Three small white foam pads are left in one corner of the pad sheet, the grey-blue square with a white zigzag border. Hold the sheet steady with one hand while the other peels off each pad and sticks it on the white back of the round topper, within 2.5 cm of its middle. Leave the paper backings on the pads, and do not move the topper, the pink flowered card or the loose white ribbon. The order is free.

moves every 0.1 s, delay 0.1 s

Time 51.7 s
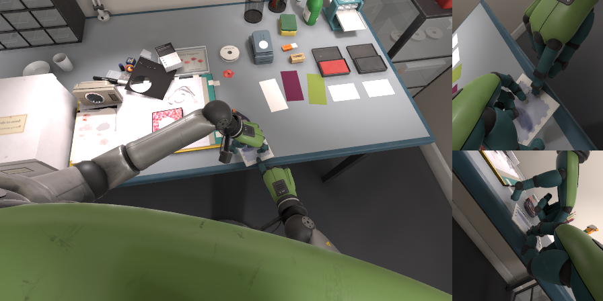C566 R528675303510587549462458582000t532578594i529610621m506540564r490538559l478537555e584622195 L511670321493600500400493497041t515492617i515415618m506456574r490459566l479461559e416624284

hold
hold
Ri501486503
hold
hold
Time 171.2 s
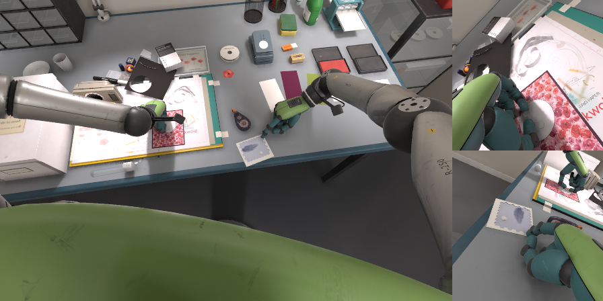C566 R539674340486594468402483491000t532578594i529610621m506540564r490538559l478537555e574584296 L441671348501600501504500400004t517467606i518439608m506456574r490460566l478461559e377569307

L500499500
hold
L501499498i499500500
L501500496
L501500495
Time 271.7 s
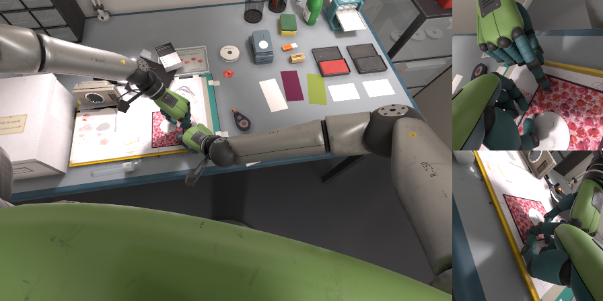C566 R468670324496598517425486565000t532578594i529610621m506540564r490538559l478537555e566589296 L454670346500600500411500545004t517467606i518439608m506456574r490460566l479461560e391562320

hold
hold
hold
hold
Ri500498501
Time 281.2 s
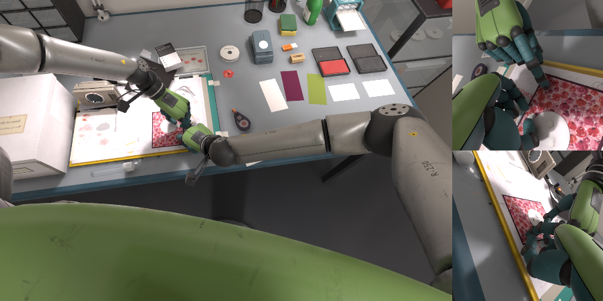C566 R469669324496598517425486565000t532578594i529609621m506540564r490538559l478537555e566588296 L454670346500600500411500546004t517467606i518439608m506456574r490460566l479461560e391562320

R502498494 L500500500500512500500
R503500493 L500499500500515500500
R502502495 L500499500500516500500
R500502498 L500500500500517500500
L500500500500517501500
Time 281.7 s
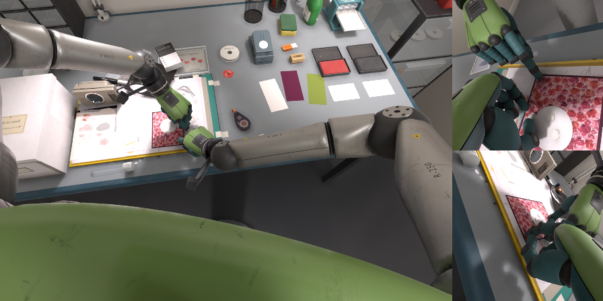C566 R469669322496598517425486565000t532578594i529610621m506540564r490538559l478537555e568589295 L454670346501600500426500567004t517467606i518439608m506456574r490460566l479461560e396563323

L500500500500517501500
L500500501500517500500
R500500500 L500500500499517500500
L500500500499516501500
L500500500500516501500
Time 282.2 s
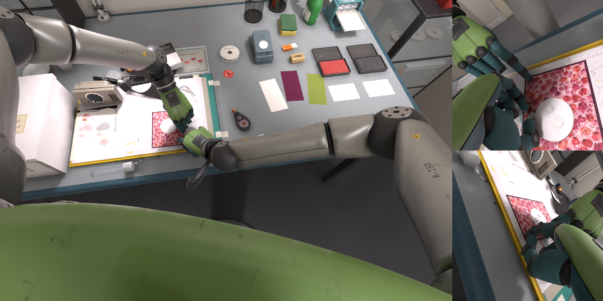C566 R470669321496598517425486565000t532578594i529610621m506540564r490538559l478537555e568589295 L454670346500600500451501587005t517467606i518439608m506456574r490460566l479461560e403564326

L500500500500517500500
L500500500500517500500e509505502
L500501500500517500500e508506502
L499501500500516500500
L500500501500514500500
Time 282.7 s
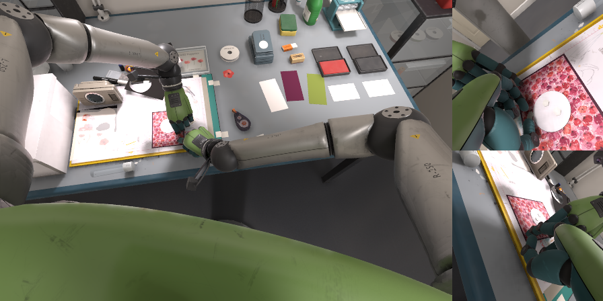C566 R469669321496598517425486565000t532578594i529610621m506540564r490538559l478537555e568589295 L454670346500600500481500598005t517467606i518439608m506456574r490460566l479461560e409566328

L500500501500511501500
L500500500500508501500
L500500500500505500500
hold
hold
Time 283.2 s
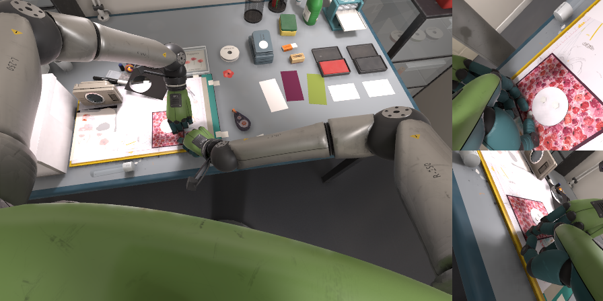C566 R469669321496598517425486565000t532578594i529610621m506540564r490538559l478537555e568589295 L454670347500600500498500600005t517467606i518439608m506456574r490460566l479461560e413566329

hold
hold
hold
R500501500
R500502500
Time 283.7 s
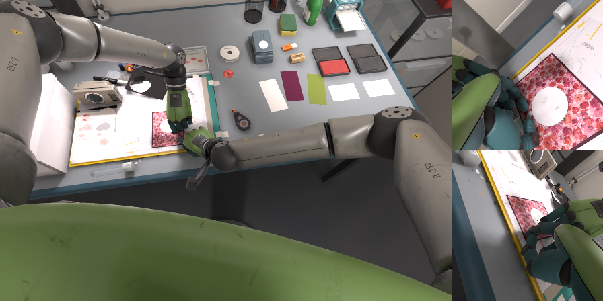C566 R469669321496598517425486565000t532578594i529610621m506540564r490538559l478537555e568589295 L454670347500600500498500600005t517467606i518439608m506456574r490460566l479461560e413566329

R500502500
hold
R500501500
hold
R500502500
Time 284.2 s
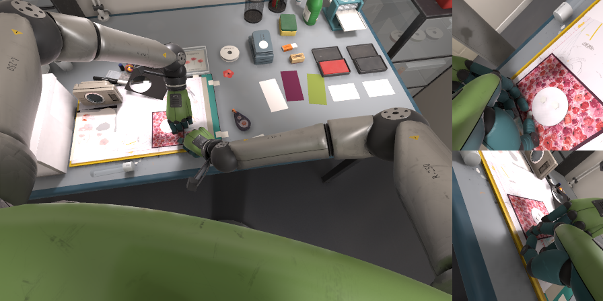C566 R469670321496598517425486565000t532578594i529610621m506540564r490538559l478537555e568590295 L454670347500600500497500600005t517467606i518439608m506456574r490460566l479461560e413566329

hold
R500500500
hold
hold
Ri500499501
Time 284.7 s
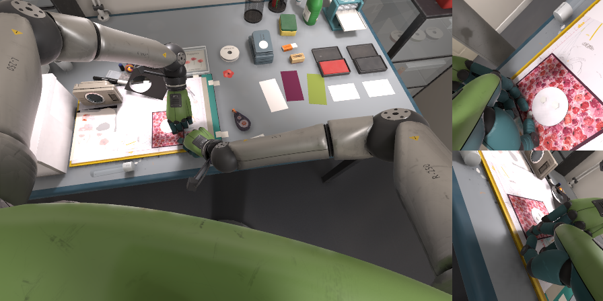C566 R469670321496598517425485565000t532578594i529610621m506540564r490538559l478537555e568590295 L454670347500600500497500600005t517467606i518439608m506456574r490460566l479461560e413566329

hold
hold
hold
Ri501499500
hold
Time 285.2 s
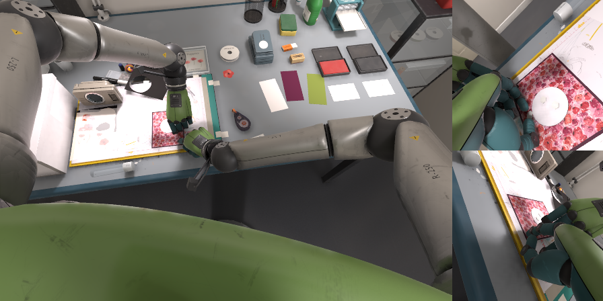C566 R469670321496598517425485565000t532578594i529610622m506540564r490538559l478537555e568590295 L454670347500600500497500600005t517467606i518439608m506456574r490460566l479461560e413566329

hold
Ri500499500
hold
Ri500499500
hold
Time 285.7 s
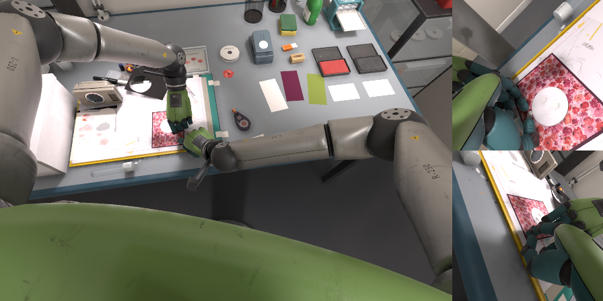C566 R469670322496598517425485565000t532578594i529610621m506540564r490538559l478537555e568590295 L454670347500600500497500600005t517467606i518439608m506456574r490460566l479461560e413566329

hold
hold
hold
hold
hold
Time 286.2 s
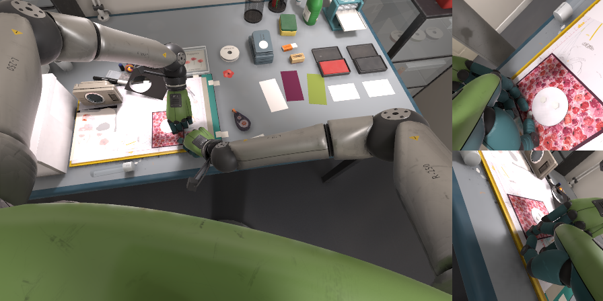C566 R469670321496598517425486565000t532578594i529610621m506540564r490538559l478537555e568590295 L454670347500600500497500600005t517467606i518439608m506456574r490460566l479461560e413566329

hold
Ri500498501
hold
hold
hold
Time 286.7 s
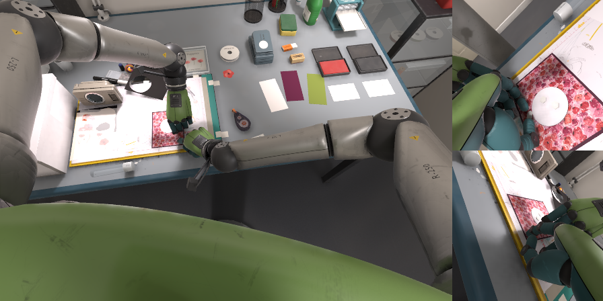C566 R469670322496598517425485565000t532578594i529610621m506540564r490538559l478537555e568590295 L454670347500600500497500600005t517467606i518439608m506456574r490460566l479461560e413566329

hold
hold
hold
hold
hold
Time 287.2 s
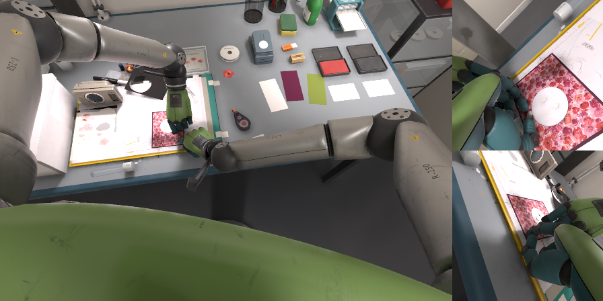C566 R469670322496598517425485565000t532578594i529610621m506540564r490538559l478537555e568590295 L454670347500600500497500600005t517467606i518439608m506456574r490460566l479461560e413566329

hold
hold
hold
hold
hold
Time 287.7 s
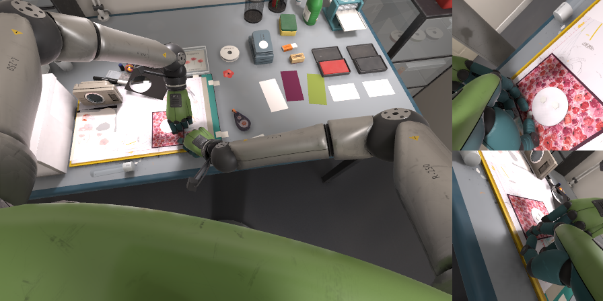C566 R469670321496598517425485565000t532578594i529610621m506540564r490538559l478537555e568590295 L454670347500600500497500600005t517467606i518439608m506456574r490460566l479461560e413566329

hold
hold
hold
hold
hold
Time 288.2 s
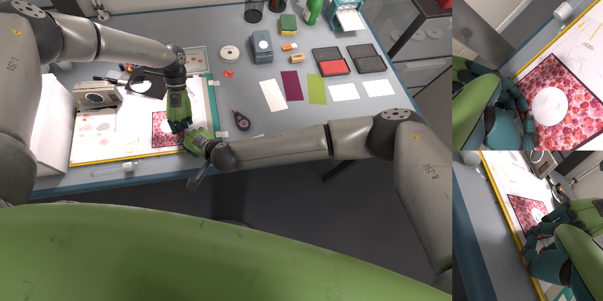C566 R469670322496598517425485565000t532578594i529610621m506540564r490538559l478537555e568590295 L454670347500600500497500600005t517467606i518439608m506456574r490460566l479461560e413566329

hold
hold
hold
hold
hold
